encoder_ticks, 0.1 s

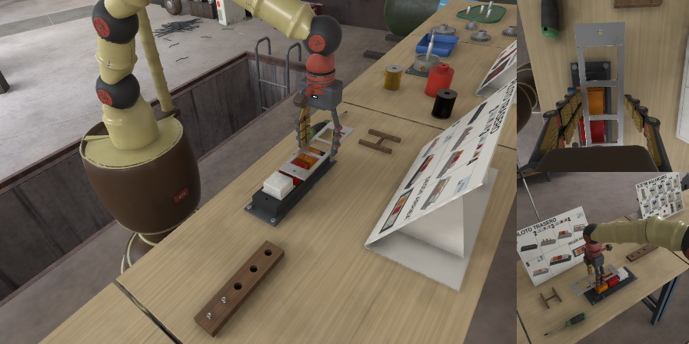R joints -15 22 15 81 0 61 -74, 652 174 100, 1 1 -100, 100 -1 1, 75. Torso joints 73. Base. Camera 1005 -461 628, -51 56 -65, 78 62 -8
1873,2303,2221,2970,2052,2737,1206,75,73,0,0,2048

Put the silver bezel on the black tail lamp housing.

1916,2257,2237,3021,2048,2720,1167,66,73,0,0,2048
